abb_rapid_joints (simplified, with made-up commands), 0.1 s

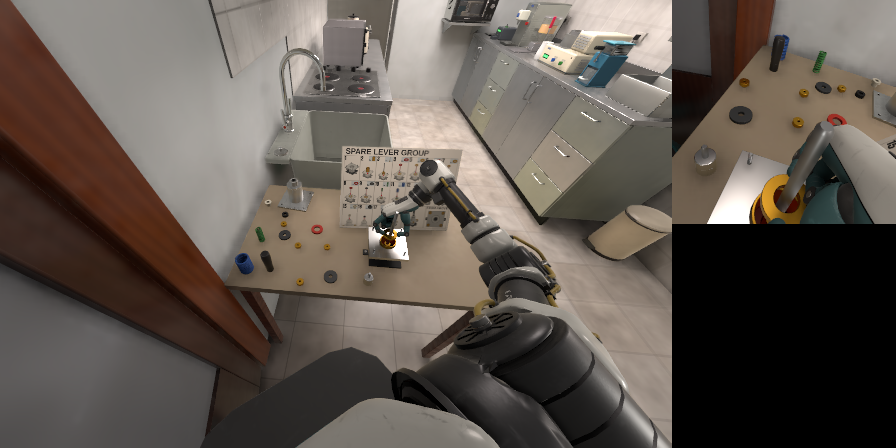R joints 17 55 83 96 -94 -45, 394 -423 108, -30 24 -92, 61 79 0, 24, tips 17 20 107, 17 73 108, 7 45 63, -10 42 56, -22 42 51. Torso joints 333. Base. Head -29 46. Camera 84 -45 672, 58 -33 -75, -48 -88 2
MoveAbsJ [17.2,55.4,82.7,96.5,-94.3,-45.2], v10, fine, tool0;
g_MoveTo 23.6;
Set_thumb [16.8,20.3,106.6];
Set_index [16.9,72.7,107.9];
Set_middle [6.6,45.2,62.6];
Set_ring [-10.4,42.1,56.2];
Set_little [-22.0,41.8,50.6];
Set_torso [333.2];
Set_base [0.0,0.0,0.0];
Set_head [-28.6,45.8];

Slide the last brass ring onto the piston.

MoveAbsJ [17.2,52.8,80.1,93.4,-94.1,-48.0], v200, fine, tool0;
g_MoveTo 8.3;
Set_thumb [17.2,27.1,104.6];
Set_index [17.4,66.4,105.9];
Set_middle [6.6,44.4,63.1];
Set_ring [-10.2,42.0,56.5];
Set_little [-21.5,41.4,50.8];
Set_base [0.2,0.0,0.0];
